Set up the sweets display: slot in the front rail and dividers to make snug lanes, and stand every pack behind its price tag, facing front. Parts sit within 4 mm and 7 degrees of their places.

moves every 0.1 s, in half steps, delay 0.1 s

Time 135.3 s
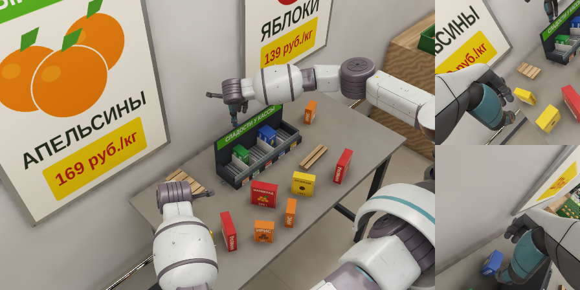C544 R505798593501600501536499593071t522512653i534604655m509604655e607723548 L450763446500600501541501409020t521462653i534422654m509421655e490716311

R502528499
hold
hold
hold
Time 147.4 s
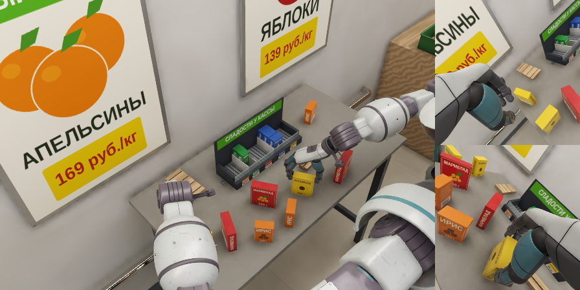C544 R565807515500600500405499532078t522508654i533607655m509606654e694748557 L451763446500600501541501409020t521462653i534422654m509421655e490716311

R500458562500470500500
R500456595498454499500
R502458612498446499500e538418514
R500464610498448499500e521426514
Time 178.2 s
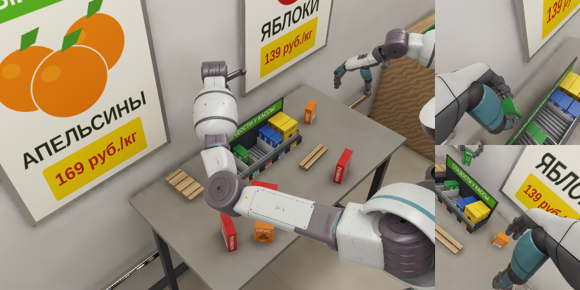C544 R621763595500600500415500553097t521499653i534617655m509617655e749708537 L494761567521597486525481405034t521470653i533416654m510415654e493736441

L556500444499582498500
L560500445499582498500
L560500443499582498500
L561504441498582499500
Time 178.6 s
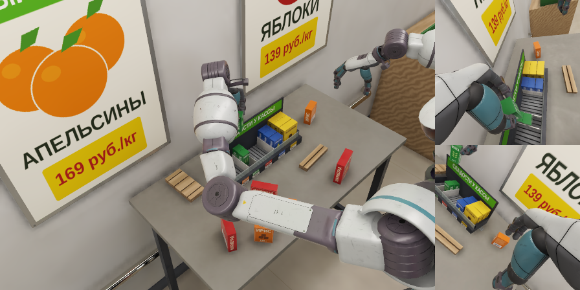C544 R621763595500600500415500553097t521499653i534617655m509617655e749708537 L505760556510597477471481406034t521470653i533416654m510415654e492738438

L560518443498580499500e505508503
L555538448496574499500
L536580466497550497500
L516618486
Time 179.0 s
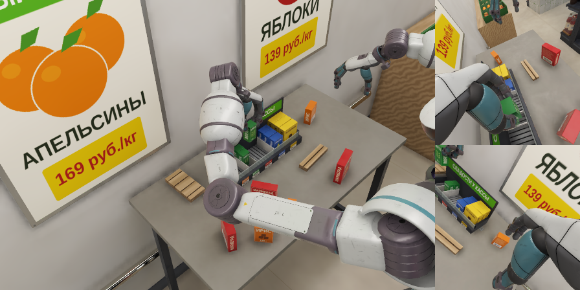C544 R621763594500600501415500553097t521499653i534617655m509617655e749708537 L515765545496597475428480434034t521470653i533416654m510415654e492741437

L502638499497504497500
L499624502
L501592502
L502560499e504522491
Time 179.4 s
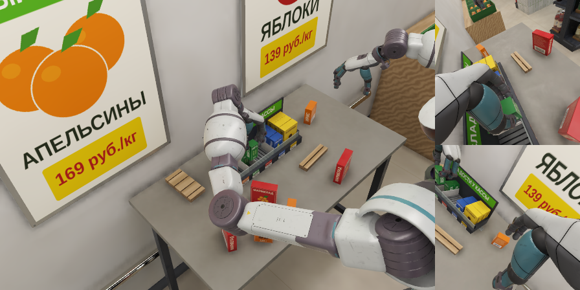C544 R621763595500600501415500553097t521499653i534617655m509617655e749708537 L516790544496596474425480437034t521470653i533416654m510415654e496752435

L502526499
hold
hold
hold
hold
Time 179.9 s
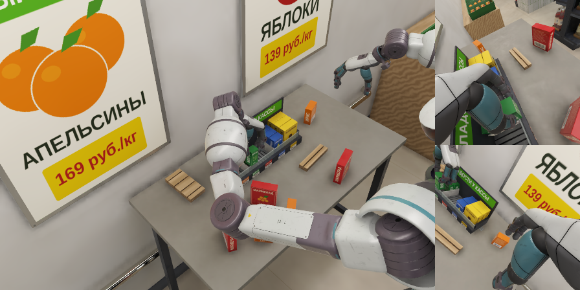C544 R621763595500600501415500553097t521499653i534617655m509617655e749708537 L516795544496596474425480437034t521470653i533416654m510415654e496755434

L496502507499500502500
L492504514499500504500
L491504518498498506500
L493506519498498508500
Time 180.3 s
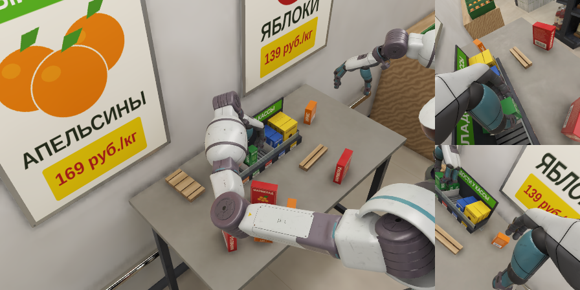C544 R621763594500600501415500553097t521499653i534617655m509617655e749708537 L516796545495596474425479437034t521470653i533416654m510415654e497755436

L498508514496498507500
L504512509494500507500
L507512506497500505500
L505508505
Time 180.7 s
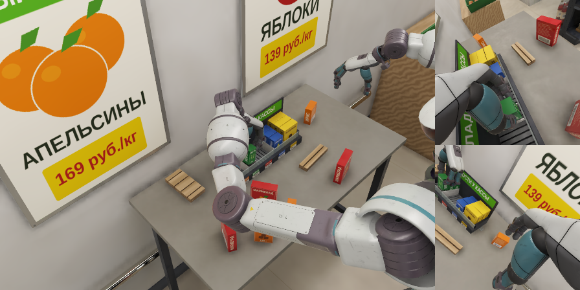C544 R621763595500600500415500553097t521499653i534617655m509617655e749708537 L515798548491595471427474437034t521470653i533416654m510415654e499753440

L500508500505500495500
L494514492509500490500
L487530486512500487500
L487542486512500487500
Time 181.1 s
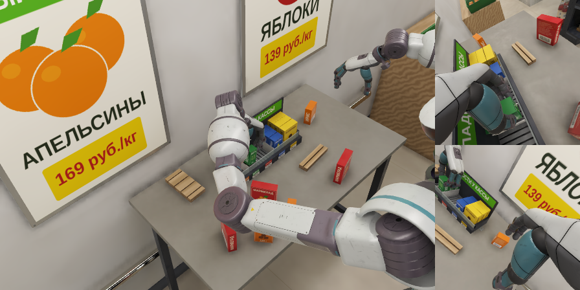C544 R621763595500600500415500553097t521499653i534617655m509617655e749708537 L515801548494596474426478436034t521470653i533416654m510415654e499756437

L494546492509500490500
L499538498
L500520500
hold
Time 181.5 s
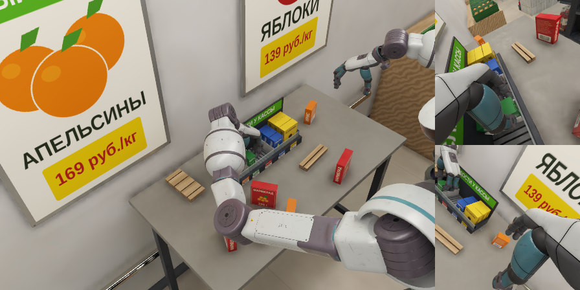C544 R621763594500600501415500553097t521499653i534617655m509617655e749708537 L514808547499598479425486435034t521470653i533416654m510415654e499761433

hold
L501502498
hold
Lt501493499i500503500m499504499
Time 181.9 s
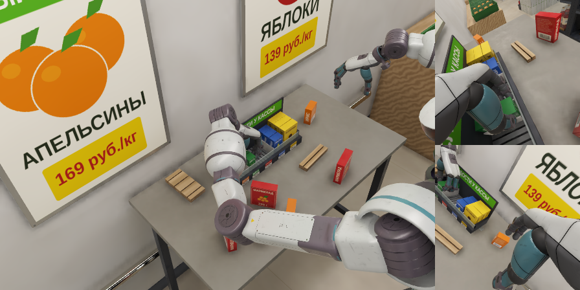C544 R621763595500600500415500553097t521499653i534617655m509617655e749708537 L514809547499598479425485435034t521470653i533416654m510415654e499761433

L499500502t500501500i500501500m500501500
Li500499500m500499500
L500500500
Lt500500499i500499500m500499500
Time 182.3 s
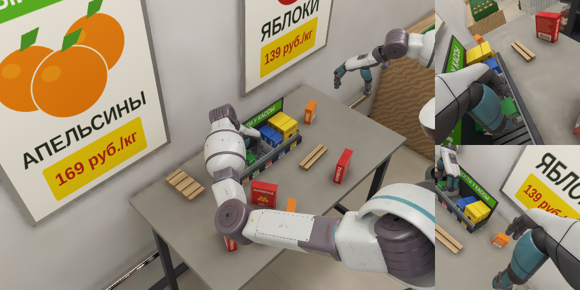C544 R621763595500600500415500553097t521499653i534617655m509617655e749708537 L514809547499598479425485435037t522472653i534415655m509415655e499761433

Lt500501500i500499500m500498500
L500490500t500505500i500494500m500494500
L501474496500502500500t500509501i500491500m500490500
L503454474502508499500t500511501i500489500m500489500
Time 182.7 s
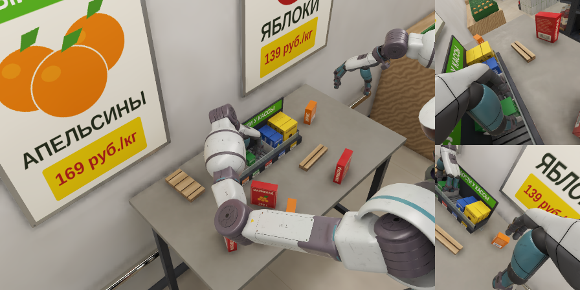C544 R621763595500600500415500553097t521499653i534617655m509617655e749708537 L514809547499598479425485435041t521473653i534412655m509412655e499761433

L506440436505520497500t500511500i500489500m500489500e466488450
L508442397507530496500t500511500i500489500m500490500
L511456369508538494500t500511500i500489500m500490500
L515478355508542492500t500509500i500491500m500491500
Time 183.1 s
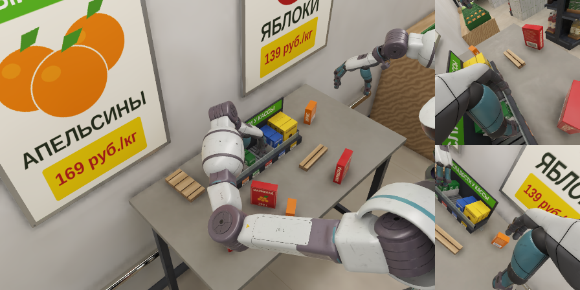C544 R621763595500600500415500553097t521499653i534617655m509617655e749708537 L515797533497599484416489447072t521488653i534396655m509396655e491760418

L516488351508544492500i500494500
L516490351508546494500
L516494351506546493500e476500384
L516496349506546493500
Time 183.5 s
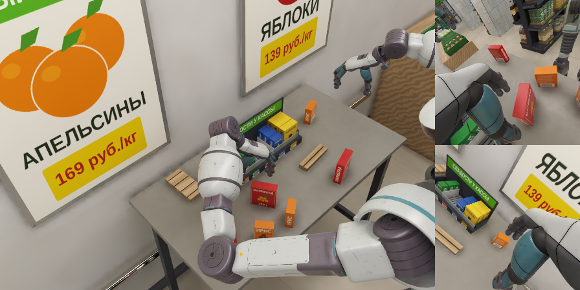C544 R621763595500600500415500553097t521499653i534617655m509617655e749708537 L518794507497600491405494470086t521495653i534389655m509389655e487763400

L515498349506546491500
L515508355506544491500
L512520365504540493500
L511532395503532495500
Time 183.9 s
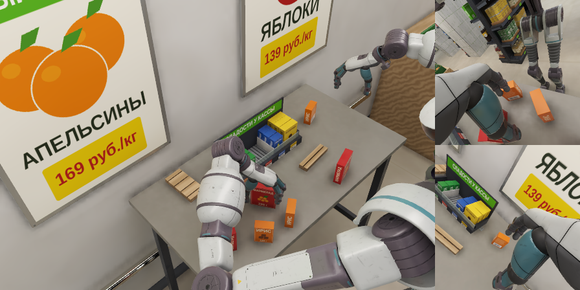C544 R621763594500600500415500553097t521499653i534617655m509617655e749708537 L521795475499600500400499505086t521495653i534389655m509389655e484762370

L508538438501520496500
L504532476
L501518496
hold
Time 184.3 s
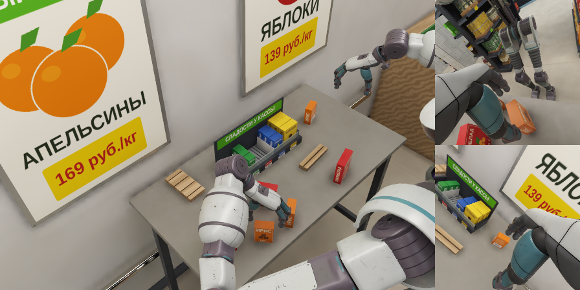C544 R621763594500600501415500553097t521499653i534617655m509617655e749708537 L523800463501600502401500516086t521495653i534389655m509389655e485762363

hold
hold
hold
hold
